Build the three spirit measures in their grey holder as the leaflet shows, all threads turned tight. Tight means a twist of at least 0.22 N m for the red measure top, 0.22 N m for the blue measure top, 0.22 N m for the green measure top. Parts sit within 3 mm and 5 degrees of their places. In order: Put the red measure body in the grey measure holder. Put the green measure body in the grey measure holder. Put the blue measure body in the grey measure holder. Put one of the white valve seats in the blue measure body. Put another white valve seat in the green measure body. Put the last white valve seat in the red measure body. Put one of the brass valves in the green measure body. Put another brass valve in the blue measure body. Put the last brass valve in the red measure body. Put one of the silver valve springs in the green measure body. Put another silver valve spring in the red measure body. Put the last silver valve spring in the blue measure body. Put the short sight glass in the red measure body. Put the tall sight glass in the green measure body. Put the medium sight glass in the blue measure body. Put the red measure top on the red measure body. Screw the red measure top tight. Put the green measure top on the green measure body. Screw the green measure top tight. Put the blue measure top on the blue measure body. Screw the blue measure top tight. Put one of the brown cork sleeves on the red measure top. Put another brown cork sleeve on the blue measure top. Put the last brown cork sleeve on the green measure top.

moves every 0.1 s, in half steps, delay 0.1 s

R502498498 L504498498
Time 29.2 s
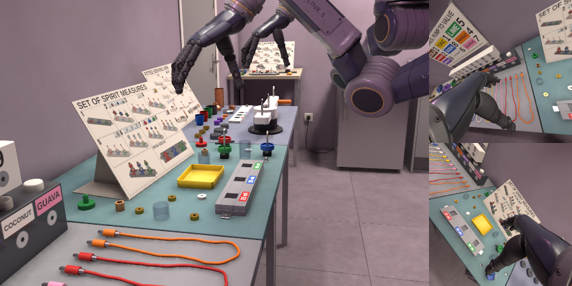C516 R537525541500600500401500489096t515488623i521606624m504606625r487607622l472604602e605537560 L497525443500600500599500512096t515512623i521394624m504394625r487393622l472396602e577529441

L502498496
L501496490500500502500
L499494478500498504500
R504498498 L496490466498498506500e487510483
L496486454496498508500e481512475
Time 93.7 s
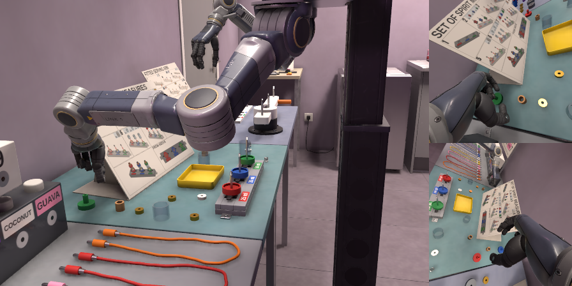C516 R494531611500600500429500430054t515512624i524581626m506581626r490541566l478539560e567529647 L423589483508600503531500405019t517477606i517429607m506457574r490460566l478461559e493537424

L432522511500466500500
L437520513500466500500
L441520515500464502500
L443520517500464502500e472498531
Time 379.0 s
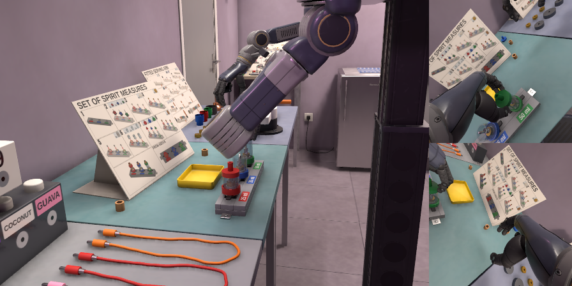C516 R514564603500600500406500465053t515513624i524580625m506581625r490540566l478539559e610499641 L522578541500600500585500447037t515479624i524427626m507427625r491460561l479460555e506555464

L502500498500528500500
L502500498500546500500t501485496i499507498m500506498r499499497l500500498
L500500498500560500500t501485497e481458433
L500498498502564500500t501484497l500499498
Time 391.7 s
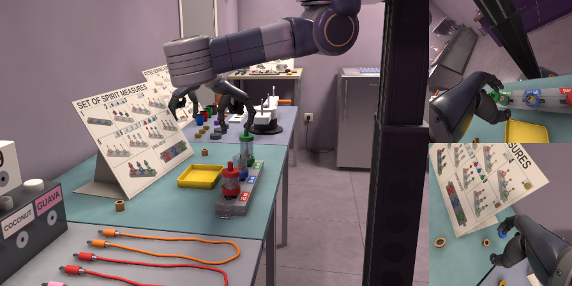C516 R468579617501600500403501476056t515511624i524582625m506582625r490540566l478539559e567511642 L513567524499600499404499472051t515487624i523420625m506420625r490459566l478461559e490514444

R411530527502506502500e418532458 L469502445500466500500
R423530522502506502500e430530456 L467502444500466500500
R441530517 L467502444500466500500
R463528512502504504500 L469504445500466500500
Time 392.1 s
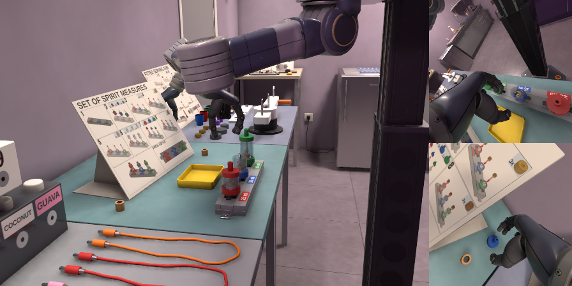C516 R447588623501600500402501480056t515511624i524582625m506582625r490540566l478539559e546520631 L504567510500600500417500445051t515487624i523420625m506420625r490459566l478461559e501515423

R480526507 L469504447500466500500
R492516504500502502500 L471506449500464500500e548502452
R500506502 L474506453500464502500e546498458
R502502500 L476506455500466502500e544500464
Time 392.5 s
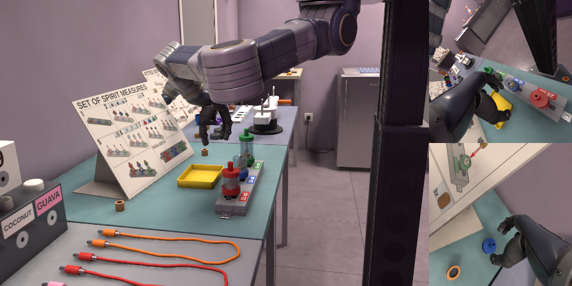C516 R443593624500600500402500482056t515511624i524582625m506582625r490540566l478539559e543523628 L498568500500600500432500427051t515487624i523420625m506420625r490459566l478461559e509516414

L478506457500466500500e542500468
L478504461500466500500
L478504465500466500500
R504498500 L480504467500464500500
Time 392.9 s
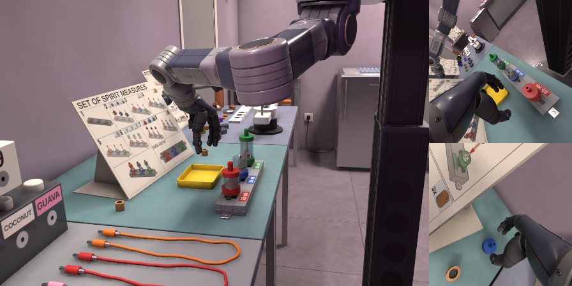C516 R443593625500600500402500482056t515511624i524582625m506582625r490540566l478539559e543523628 L491570490500600500457500410051t515487624i523420625m506420625r490459566l478461559e522516404

L482504467498464500500
L482502467498466502500e537494480
L482504469500466502500e537496482
R502500500 L482506469500466500500e533500486
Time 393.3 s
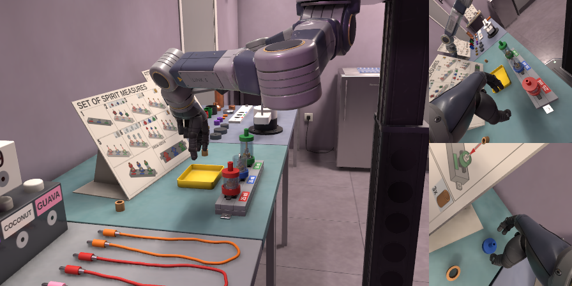C516 R443593625500600501402500482056t515511624i524582625m506582625r490540566l478539559e543523628 L487571483500600499480499402051t515487624i523420625m506420625r490459566l478461559e529516401

L484506471500466500500e533498486
L484508471500466500500
L485510473500466500500
L487514479500468502500
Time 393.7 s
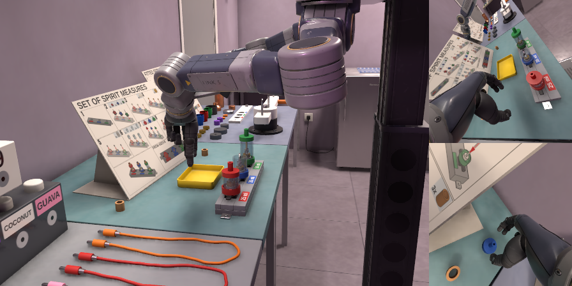C516 R443593625500600500402500482056t515511624i524582625m506582625r490540566l478539559e543523628 L483573477500600500506500400051t515487624i523420625m506420625r490459566l478461559e537516398

L493518486500472502500
L498512492500484500500
hold
hold
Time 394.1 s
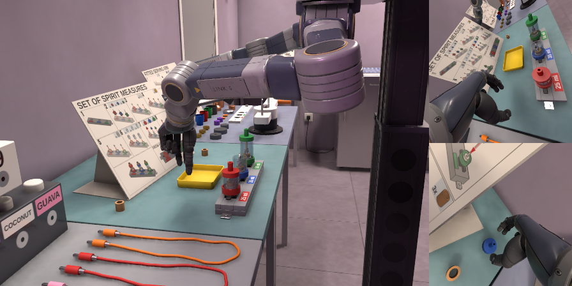C516 R443593625500600500402500482056t515511624i524582625m506582625r490540566l478539559e543523628 L481576473500600500526500403051t515487624i523420625m506420625r490459566l478461559e542517396

hold
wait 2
L504500502
hold
L502498502
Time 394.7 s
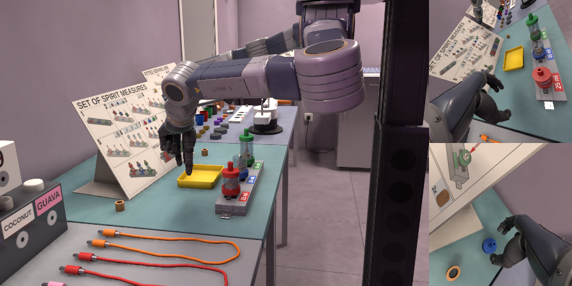C516 R443593625500600500402500482056t515511624i524582625m506582625r490540566l478539559e543523628 L481576473500600500526500403051t515487624i523420625m506420625r490459566l478461559e542517396

hold
hold
R502504500
R502514500
R502524500
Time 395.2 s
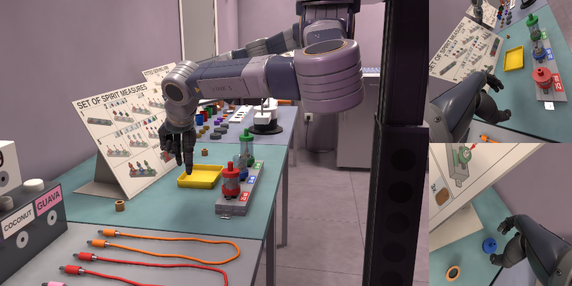C516 R443595625500600500402500482056t515511624i524582625m506582625r490540566l478539559e543524627 L481576473500600500526500403051t515487624i523420625m506420625r490459566l478461559e542517396

R502530500
R502528500
R502524500
R502522500
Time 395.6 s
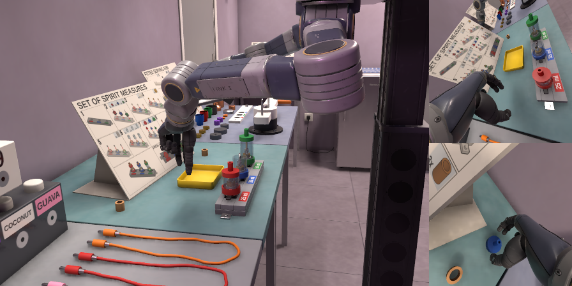C516 R442601625500600500402500482056t515511624i524582625m506582625r490540566l478539559e542527625 L481576473500600500526500403051t515487624i523420625m506420625r490459566l478461559e542517396

R502520498
R502512500
R504506500
R504502500
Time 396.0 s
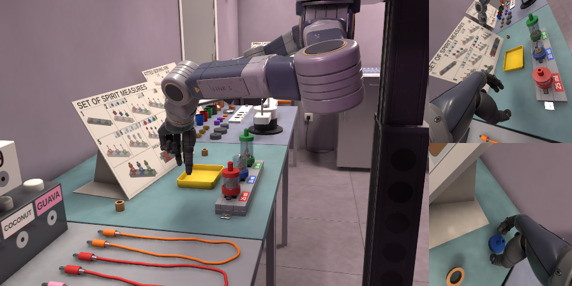C516 R442605625500600500402500482056t515511624i524582625m506582625r490540566l478539559e541530623 L481576473500600500526500403051t515487624i523420625m506420625r490459566l478461559e542517396

hold
Rt500505500i500496500m500496500
R502500500t500506500i500495500m500495500
Ri500495500m500495500
Rt500504500i500495500m500495500
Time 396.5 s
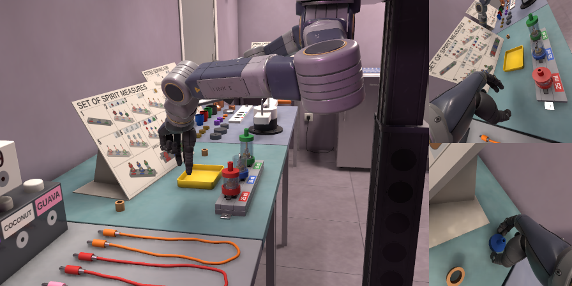C516 R442605625500600501402500482047t515516624i524578625m506578625r490540566l478539559e541530623 L481576473500600500526500403051t515487624i523420625m506420625r490459566l478461559e542517396

Rt500504500i500495500m500495500
Ri500495500m500495500
Rt500503500i500495500m500495500
Rt500499500i500495500m500495500
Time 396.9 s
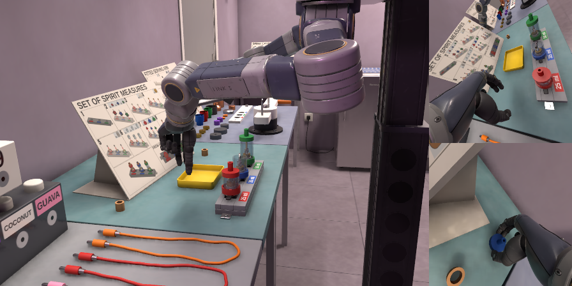C516 R442605625500600500402500482039t515519624i524573625m506573625r490540566l478539559e541530623 L481576473500600500526500403051t515487624i523420625m506420625r490459566l478461559e542517396

Ri499500500m500499500
Rt501507499i499498499m500498499r500500499
Rt501515498i499497499m500497498r500500497l501500498
Rt502518497i499493499m500494498
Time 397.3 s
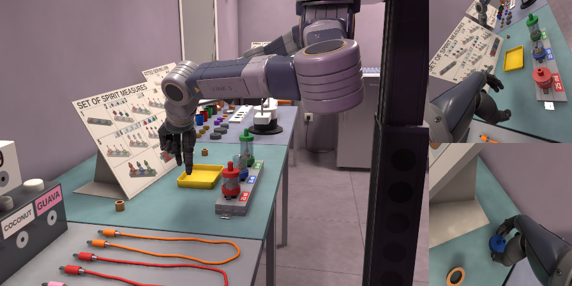C516 R442605625500600500402500482038t515518624i524572625m506572625r490540566l478539559e541530623 L481576473500600500526500403051t515487624i523420625m506420625r490459566l478461559e542517396

R502496500i499492499m500493498r500500497l501501497
R502492500t501515497i499490498m500491498r500500497
R504486500l501500498
R504478500r500500497l500500498
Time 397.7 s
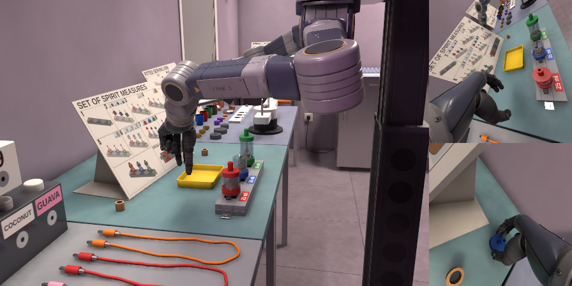C516 R442604625500600500402500482036t515521624i524571625m506571625r490540562l479540556e541530623 L481576473500600500526500403051t515487624i523420625m506420625r490459566l478461559e542517396

R504472500l500500498e499480510
R502472500
R502476500i499492498r500501497l500501498
R502484500 L502500500
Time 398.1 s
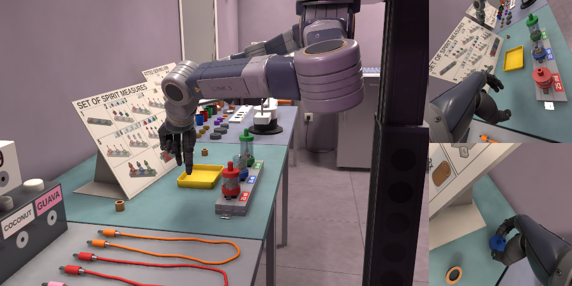C516 R442599625500600501402500482035t515520624i524571625m506571625r490540560l479540554e542526625 L481576473500600500526500403051t515487624i523420625m506420625r490459566l478461559e542517396

hold
R504498500498500500500t500515497r500501498l500501498
hold
hold
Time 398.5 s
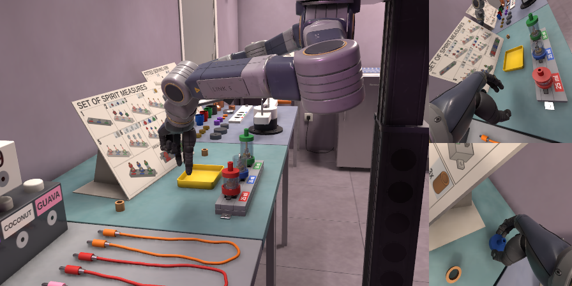C516 R443598625500600500402500482035t515520624i524571625m506571625r490541557l478542552e542526626 L481576473500600500526500403051t515487624i523420625m506420625r490459566l478461559e542517396

R516486497500492500500r499502499
R534474494500480500500
R550468493500472500500
R560466491500468500500
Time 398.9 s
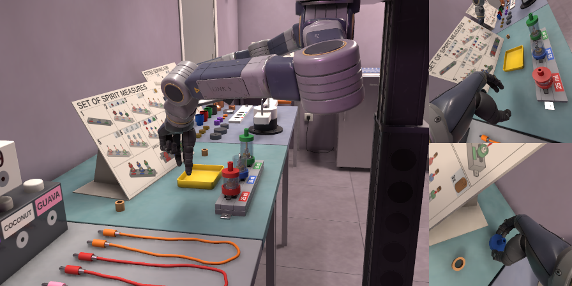C516 R447594624500600500404500472035t515520624i524571625m506571625r490543556l478542551e546525629 L481576473500600500526500403051t515487624i523420625m506420625r490459566l478461559e542517396

R564466489500466500500e546490530
R565466487500464500500e541490526 Le494492500
R565468483500464500500e541492522
R565470477498464498500
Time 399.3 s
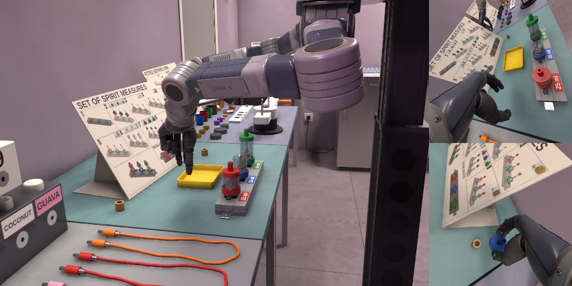C516 R461587622499600501415500448035t515520624i524571625m506571625r490543556l478542551e557523636 L481576474500600500526500403051t515487624i523420625m506420625r490459566l478461559e542517396

R564470469498464498500 L502500500500498500500
R562470463500464500500
R562474453500464500500e527490511
R557476441498464498500
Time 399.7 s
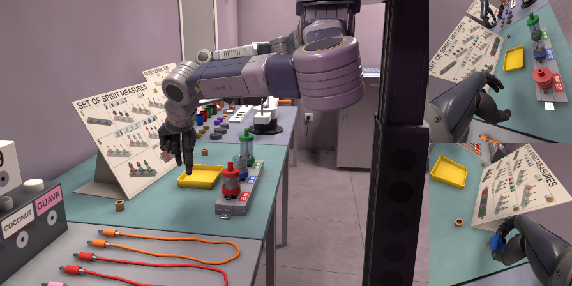C516 R475581614499600501432500427035t515520624i524571625m506571625r490543556l478542551e566523639 L481576474500600500527500404051t515487624i523420625m506420625r490459566l478461559e542516396

R550480429500464498500
R546484420500464498500
R542488412500464498500e490496499
R537490406498464500500e478496495
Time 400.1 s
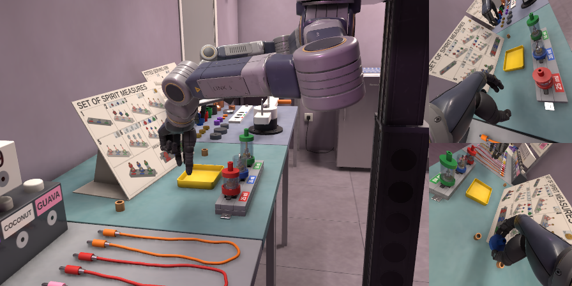C516 R486577595500600501458501409035t515520624i524571625m506571625r490543556l478542551e569521640 L481576474500600500527500404051t515487624i523420625m506420625r490459566l478461559e542516396

R535492402498466500500e472500491
R535494400500466498500e463502488
R533492402500466500500e457498486
R533492404498466500500e453500482
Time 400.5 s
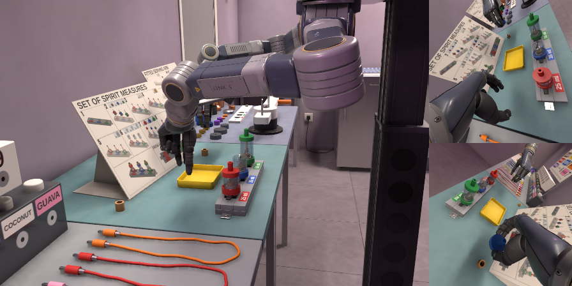C516 R493576576500600501480501402035t515520624i524571625m506571625r490543556l478542551e564521639 L481576474500600500527500404051t515487624i523420625m506420625r490459566l478461559e542516396

R533492406498466500500e447500477
R533492408500464500500
R534492412500464500500
R532494416498466500500
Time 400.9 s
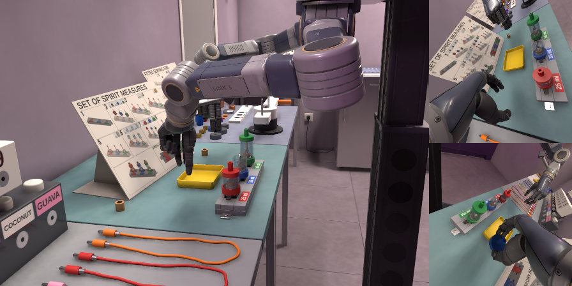C516 R500574555500600501508501400035t515520624i524571625m506571625r490543556l478542551e552520634 L481576473500600500527500404051t515487624i523420625m506420625r490459566l478461559e542516396

R532494420498466500500e442498461
R530494424500464500500
R528496426500464500500
R528498428498466500500
